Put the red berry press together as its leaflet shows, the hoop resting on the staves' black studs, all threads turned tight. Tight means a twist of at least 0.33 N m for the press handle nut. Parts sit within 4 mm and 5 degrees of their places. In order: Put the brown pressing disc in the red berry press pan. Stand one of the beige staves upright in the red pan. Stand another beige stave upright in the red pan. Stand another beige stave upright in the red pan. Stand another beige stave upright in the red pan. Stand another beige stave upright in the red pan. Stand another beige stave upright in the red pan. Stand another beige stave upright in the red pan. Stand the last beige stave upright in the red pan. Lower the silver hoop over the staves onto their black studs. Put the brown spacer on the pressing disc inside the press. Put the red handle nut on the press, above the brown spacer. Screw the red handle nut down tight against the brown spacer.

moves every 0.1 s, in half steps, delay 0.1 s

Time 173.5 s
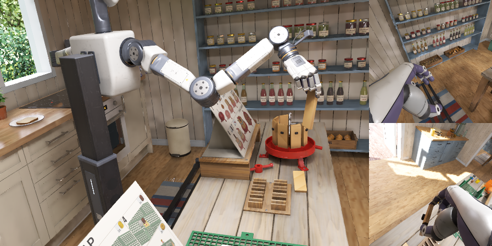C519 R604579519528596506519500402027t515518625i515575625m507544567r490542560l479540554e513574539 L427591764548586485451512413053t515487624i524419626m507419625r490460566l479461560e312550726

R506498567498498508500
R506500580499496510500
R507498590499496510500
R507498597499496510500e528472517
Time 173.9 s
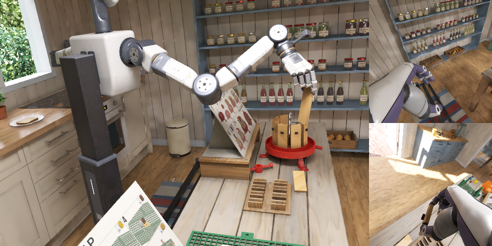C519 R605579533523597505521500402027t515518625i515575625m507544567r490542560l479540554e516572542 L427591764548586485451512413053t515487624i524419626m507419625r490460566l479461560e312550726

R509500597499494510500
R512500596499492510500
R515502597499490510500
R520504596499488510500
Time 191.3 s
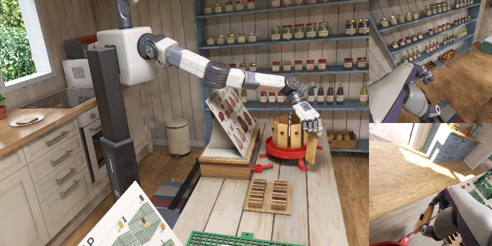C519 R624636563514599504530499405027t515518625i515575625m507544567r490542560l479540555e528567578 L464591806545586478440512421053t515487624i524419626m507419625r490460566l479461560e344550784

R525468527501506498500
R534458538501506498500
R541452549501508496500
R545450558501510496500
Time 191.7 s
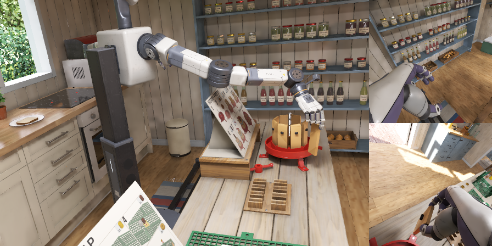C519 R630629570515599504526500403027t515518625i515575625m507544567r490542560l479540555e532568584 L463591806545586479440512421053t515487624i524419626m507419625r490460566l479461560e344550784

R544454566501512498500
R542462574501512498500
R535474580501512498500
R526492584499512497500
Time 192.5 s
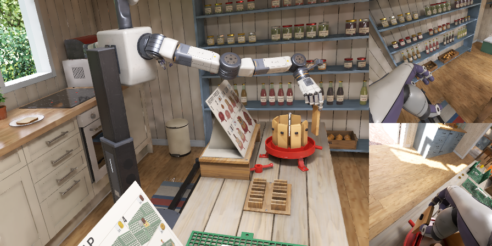C519 R640621600519598502509500400027t515518625i515575625m507544567r490542560l479540555e546567613 L464591806545586478440512421053t515487624i524419626m507419625r490460566l479461560e344550784

R461522532
R460518515
R465514506
R475510498
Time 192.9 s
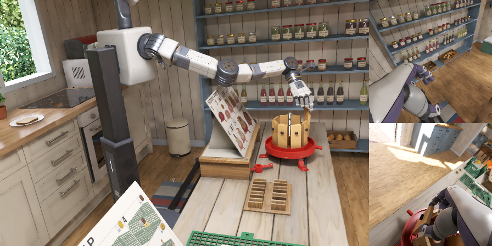C519 R632625606519598501506500400027t515518625i515575625m507544567r490542560l479540555e542573608 L463591806545586478440512421053t515487624i524419626m507419625r490460566l479461560e344550784

R483510501e492502479
hold
hold
R500500500
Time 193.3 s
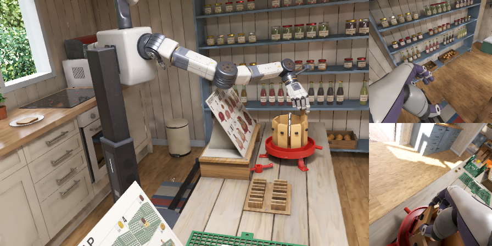C519 R629627606519598501506500400027t515518625i515575625m507544567r490542560l479540555e540575604 L463591806545586478440512421053t515487624i524419626m507419625r490460566l479461560e344550784

hold
R500500500500502500500t500507499i501493499
R503502499t500510498i501491498m500500498r500500498l500501498
R506504500m500500497r500501497
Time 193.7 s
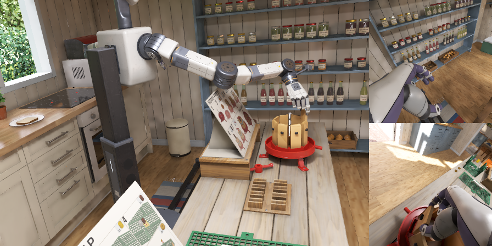C519 R629627606519598501506500400027t515518625i515574625m507544567r490542560l479540554e540575604 L463591806545586478440512421053t515487624i524419626m507419625r490460566l479461560e344550784

R508506501t501511498i501490498l500501498
R508508501i501490499m500501498r500501498l500501498
R506508500498502499500
R503508499
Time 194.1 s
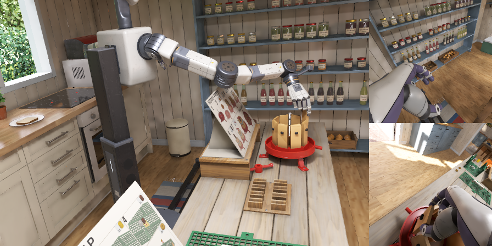C519 R631628606519598501505500400026t515518624i515575625m507545564r490543557l478542552e541574606 L463591806545586478440512421053t515487624i524419626m507419625r490460566l479461560e344550784

R502510501
R500510500
R496508501
R494506500
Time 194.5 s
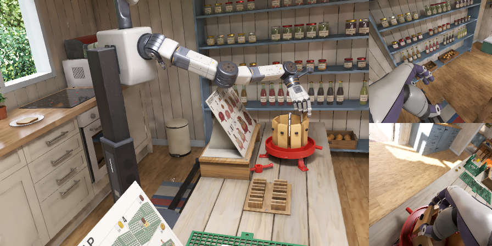C519 R631630606519598500505499400027t515518624i515575626m507545563r490543556l478542551e541575608 L463591806545586478440512421053t515487624i524419626m507419625r490460566l479461560e344550784

R492504499
R492504498
R494508498
R498510499
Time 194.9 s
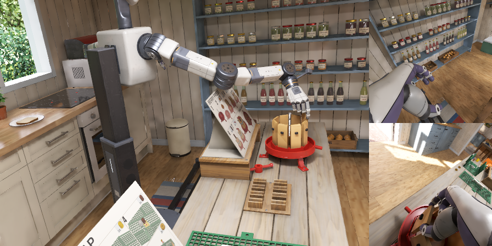C519 R630631606519598500505499400027t515518624i515575626m507545563r490543556l478542551e540576606 L463591806545586478440512421053t515487624i524419626m507419625r490460566l479461560e344550784

R499510502
R502510501
R500506500
hold
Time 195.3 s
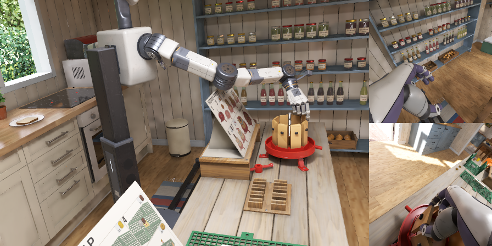C519 R630634606519598500505499400027t515518624i515575626m507545563r490543556l478542551e540577607 L463591806545586478440512421053t515487624i524419626m507419625r490460566l479461560e344550784

hold
hold
R500510500
R500518500t500507499i500492499m500500499
R499514502t500502500i500497500m500500499
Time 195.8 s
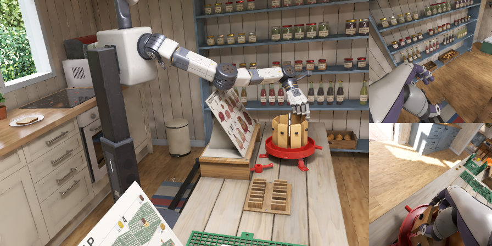C519 R630634606519598500505499400027t515518624i515575626m507545563r490543556l478542551e540577607 L463591806545586478440512421053t515487624i524419626m507419625r490460566l479461560e344550784

Rt500499500i500501500m500500501
Rt500497500i500503500m500500501
R500500500
Rt500498500i500502500
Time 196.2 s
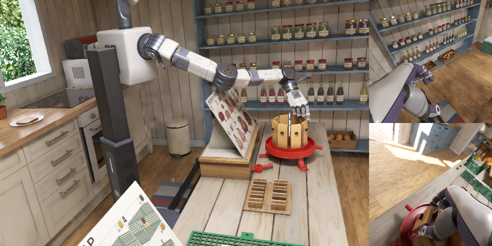C519 R630636606519598500505499400029t515517624i515576626m507545564r490543556l478542551e540577608 L463591806545586478440512421053t515487624i524419626m507419625r490460566l479461560e344550784

R500498500
R500480500
R499460502500498500500
R503444511499494502500m500500501r500500501l500500501
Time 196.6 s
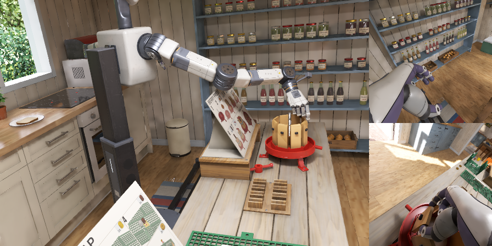C519 R630635606519598500505499400032t515515624i515578626m507545564r490543556l478542551e540577608 L463591806545586478440512421053t515487624i524419626m507419625r490460566l479461560e344550784

R503438522499486502500m500499503r500498502
R508426540497478501500m500499505r500499504l501498505
R508418553497472503500m500500506r500499503l500499503
R510412560496468505500m500500506r500499507l501498505
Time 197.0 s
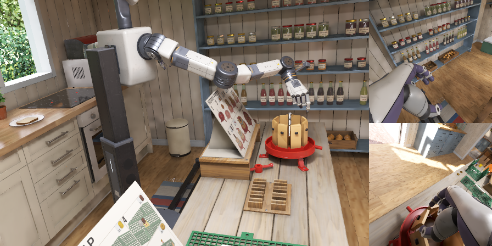C519 R630622610518598501514498401032t515515624i515578626m507544567r490541558l478541553e540574604 L463591806545586478440512421053t515487624i524419626m507419625r490460566l479461560e344550784

R510410560494468505500t500501500m500499505r500499505l501499504
R507408559495466503500r500499505e514468502
R502408559495466503500r500500502e513466500
R493408554495466503500m500500501l500500501
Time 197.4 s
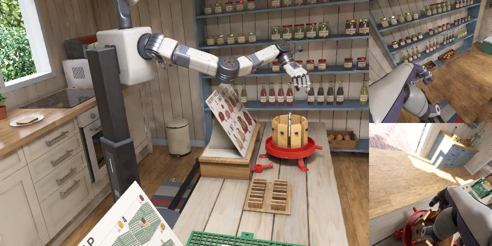C519 R632603623515599501537496407031t515515624i515578626m507544573r490540565l479539558e543568605 L463591806545586478440512421053t515487624i524419626m507419625r490460566l479461560e344550784

R487406553495466503500
R479404546496466501500
R472406543496466501500
R463406539496466501500
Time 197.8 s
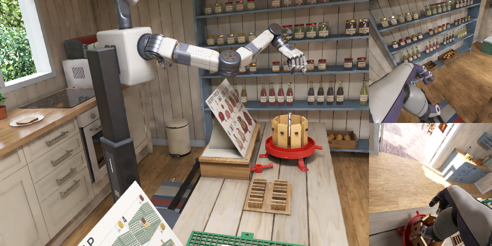C519 R629583634514599501559493419030t515515624i515578626m507544574r490540566l479539559e545562605 L463591806545586478440512421053t515487624i524419626m507419625r490460566l479461560e344550784

R456406534496466501500
R450408530496466501500
R447410529494468500500e502466486
R445412527494468500500e503466490
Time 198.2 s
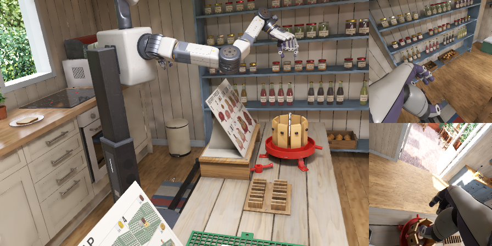C519 R621563642514599501577490436030t515515624i515578626m507544574r490540566l479539559e546557602 L463591806545586478440512421053t515487624i524419626m507419625r490460566l479461560e344550784

R448416524496470501500e505468497
R458430520497474501500e504472499
R470448516497480501500e502466492
R482472509e501474492
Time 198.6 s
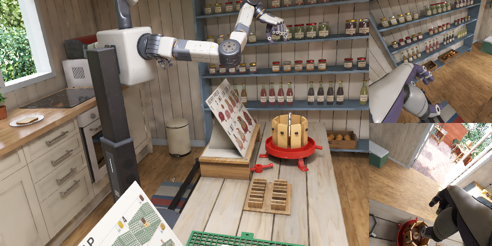C519 R610546647514599500588488455030t515515624i515578626m507544574r490540566l479539559e546551601 L463591806545586478440512421053t515487624i524419626m507419625r490460566l479461560e344550784

hold
R502500501500500500500
hold
hold
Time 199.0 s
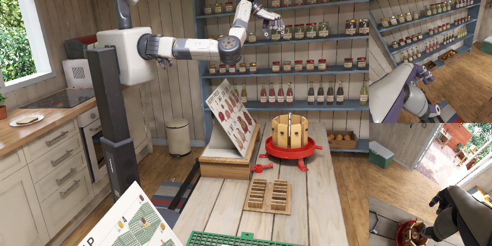C519 R608542648513599499590487459030t515515624i515578626m507544574r490540566l479539559e546547600 L463591806545586478440512421053t515487624i524419626m507419625r490460566l479461560e344550784

B502501496
B507504490
B512507482
B517510474
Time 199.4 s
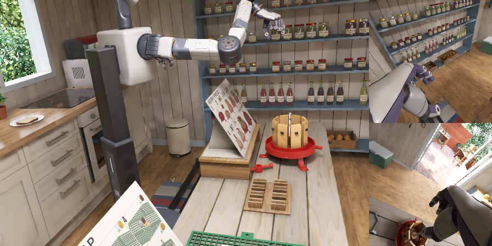C519 R608542646514599499590487458030t515515624i515578626m507544574r490540566l479539559e546547599 L465590806545586478439512422053t515487624i524419626m507419625r490460566l479461560e346550786

B521513466
B526517459
B530521452
B534525447
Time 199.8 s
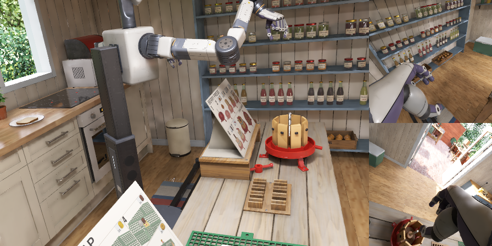C519 R609542638514599498585487449030t515515624i515578626m507544574r490540566l479539559e543547597 L482591811543586474432512428053t515487624i524419626m507419625r490460566l479461560e362550802

B537529441
B540534436
B543540430
B543546427
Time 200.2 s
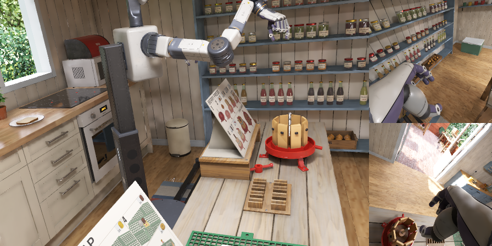C519 R607542625513599496575487435030t515515624i515578626m507544574r490540566l479539559e535547596 L512591817538586467420512441053t515487624i524419626m507419625r490460566l479461560e391550828

B543551423
R497498503 B543555420
B541559418
B538564416
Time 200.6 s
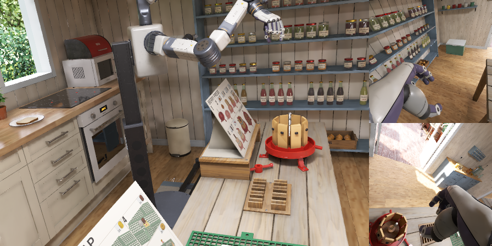C519 R596542613512599493559487420030t515515624i515578626m507544574r490540566l479539559e520547601 L547591821529586459409512460053t515487624i524419626m507419625r490460566l479461560e432550859

B534567416
B530569416
B526569417
B521568419
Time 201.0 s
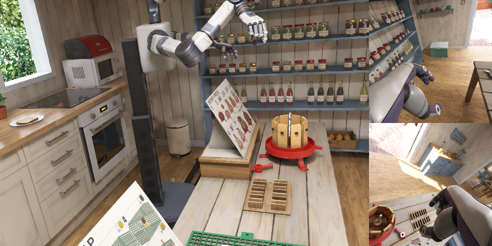C519 R576543607510599490538487408030t515515624i515578626m507544574r490540566l479539559e499547614 L579591821518587453402512483053t515487624i524419626m507419625r490460566l479461560e477550886

B515566422
B510564424
B507560428
B503555433
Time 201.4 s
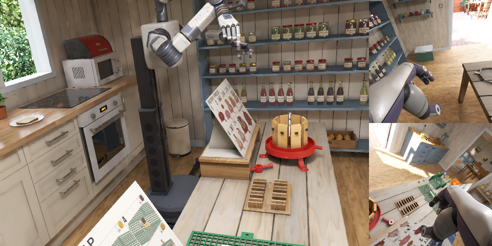C519 R550543608507599488515487402030t515515624i515578626m507544574r490540566l479539559e476547633 L603591816507587450401511507053t515487624i524419626m507419625r490460566l479461560e518550903

B500550437
B498545442
B497539450
B496533456
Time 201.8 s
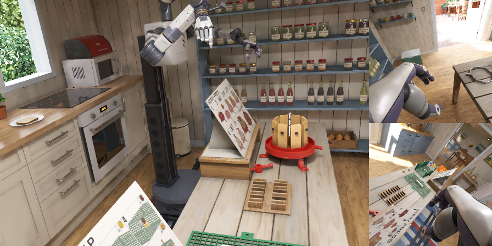C519 R524542615505599487496487401030t515515624i515578626m507544574r490540566l479539559e456547652 L615591808497586450404512525053t515487624i524419626m507419625r490460566l479461560e548550909

B495527462
B495521469
B496516477
B498511485
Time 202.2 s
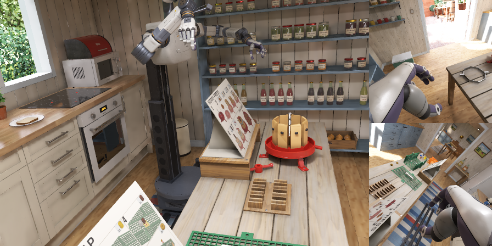C519 R506542620503599487485487402030t515515624i515578626m507544574r490540566l479539559e443547666 L619591802492586450407512536053t515487624i524419626m507419625r490460566l479461560e565550910

hold
hold
hold
hold
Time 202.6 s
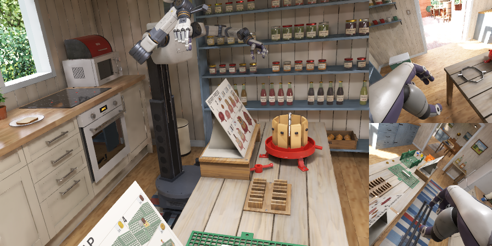C519 R503542622503599487482487402030t515515624i515578626m507544574r490540566l479539559e441547669 L620591801490586451408512538053t515487624i524419626m507419625r490460566l479461560e569550910

hold
hold
hold
hold
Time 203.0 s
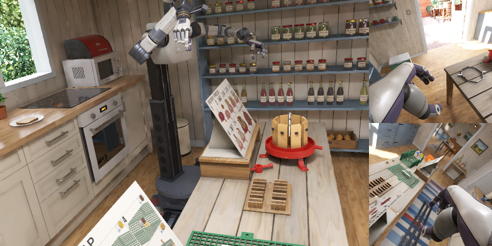C519 R502542622503599487482487402030t515515624i515578626m507544574r490540566l479539559e441547669 L620591801490586451408512538053t515487624i524419626m507419625r490460566l479461560e568550910

hold
hold
hold
R500506500 L500506500
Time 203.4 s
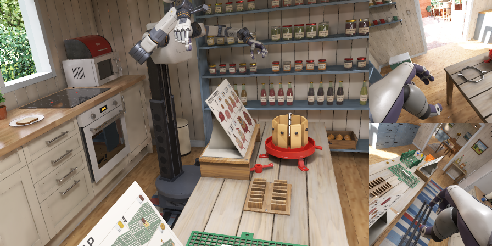C519 R502542622503599487482487402030t515515624i515578626m507544574r490540566l479539559e441547669 L620591801490586451408512538053t515487624i524419626m507419625r490460566l479461560e569550911

R502514501e500514500 L500514500e500514500
R500522500e502524501 L500524500e500524500
R500530500e502532501 L500530500e500532500
R500538500e498536499 L500538500e500536500
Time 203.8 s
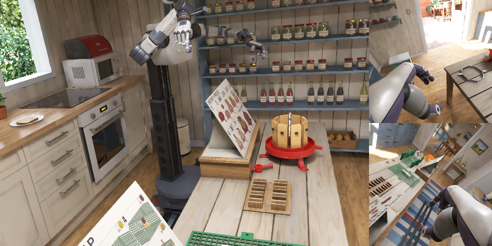C519 R502545622503599487482487402030t515515624i515578626m507544574r490540566l479539559e441550669 L620594801490586451408512538053t515487624i524419626m507419625r490460566l479461560e569552910

R500548500e497544501 L500546500e500544500
R500546500e496542501 L500546500e500542500
R500544500e497542501 L500546500e500542500
R500542500e498540499 L500542500e500540500
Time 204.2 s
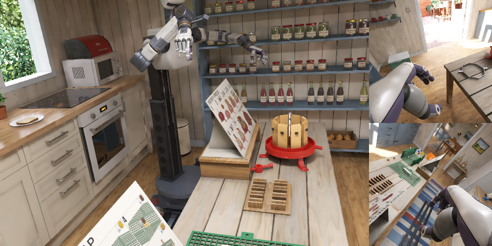C519 R503554622503599487483487402030t515515624i515578626m507544574r490540566l479539559e440558669 L620603801490586451408512538053t515487624i524419626m507419625r490460566l479461560e568561910

R500544500e500542500 L500542500e500542500
R500540500e500542500 L500540500e500542500
R500540500e502542501 L500540500e500540500
R500538500e500540500 L500538500e500538500
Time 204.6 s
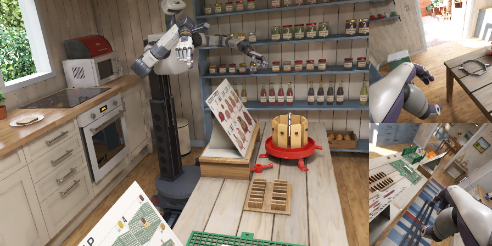C519 R503563622503599487482487402030t515515624i515578626m507544574r490540566l479539559e440567669 L620612801490586451408512538053t515487624i524419626m507419625r490460566l479461560e568570910

R500540500e500540500 L500540500e500540500
R500538500e500538500 L500538500e500540500
R500538500e500538500 L500538500e500540500
R500538500e500540500 L500538500e500538500
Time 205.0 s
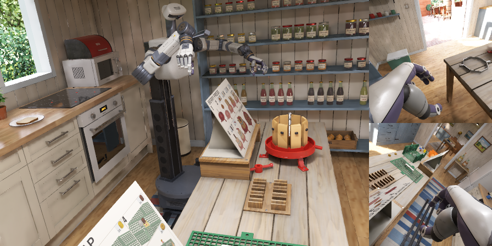C519 R503572622503599487482487402030t515515624i515578626m507544574r490540566l479539559e440575669 L620620801490586451408512538053t515487624i524419626m507419625r490460566l479461560e568578910

R500540500e500540500 L500540500e500538500
R500540500e500540500 L500540500e500538500
R500536500e500538500 L500536500e500538500
R500536500e500538500 L500536500e500538500
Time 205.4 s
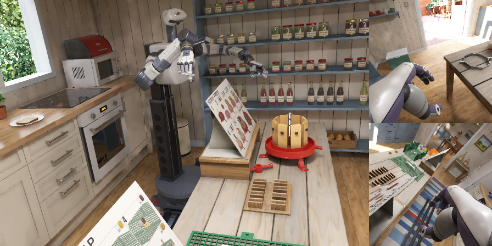C519 R503580622503599487482487402030t515515624i515578626m507544574r490540566l479539559e440584669 L620628801490586451408512538053t515487624i524419626m507419625r490460566l479461560e568586910

R500538500e500538500 L500538500e500538500
R500540500e500538500 L500540500e500538500
R500538500e498538499 L500538500e500538500
R500540500e500540500 L500540500e500540500
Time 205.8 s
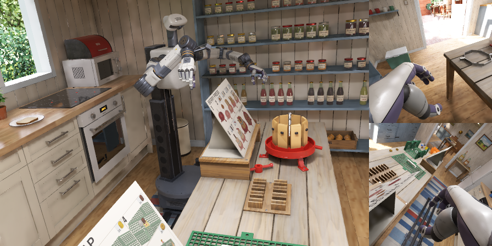C519 R503588622503599487482487402030t515515624i515578626m507544574r490540566l479539559e440592669 L620636801490586451408512538053t515487624i524419626m507419625r490460566l479461560e568594910

R500540500e500542500 L500540500e500542500
R500540500e500540500 L500538500e500540500
R500540500e500540500 L500540500e500540500
R500538500e500540500 L500540500e500540500
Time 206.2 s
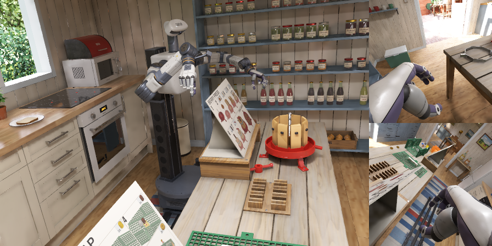C519 R503596622503599487482487402030t515515624i515578626m507544574r490540566l479539559e440600669 L620645801490586451408512538053t515487624i524419626m507419625r490460566l479461560e568603910

R500540500e500540500 L500540500e500540500
R500540500e500542500 L500540500e500540500
R500540500e500540500 L500540500e500540500
R500542500e500540500 L500542500e500542500
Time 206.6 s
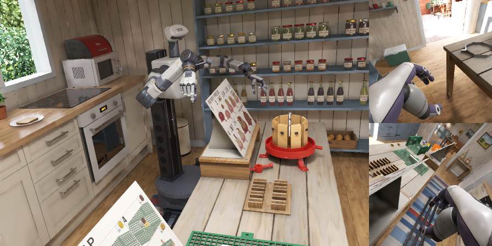C519 R503605622503599487482487402030t515515624i515578626m507544574r490540566l479539559e440609669 L620653801490586451408512538053t515487624i524419626m507419625r490460566l479461560e568611910

R500540500e500540500 L500540500e500540500
R500534500e503538499 L500536500e500538500
R500526500e507536498 L500526500e500536500
R500518500e504524499 L500516500e499526502
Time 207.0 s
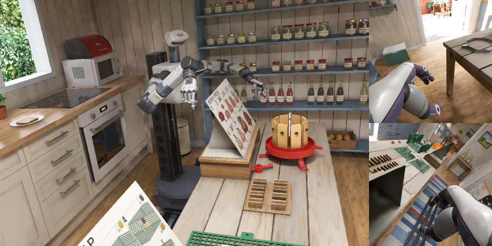C519 R503613622503599487482487402030t515515624i515578626m507544574r490540566l479539559e440617669 L620661801490586451408512538053t515487624i524419626m507419625r490460566l479461560e568619910

Re502512501 L500510500e499514502
hold
hold
hold
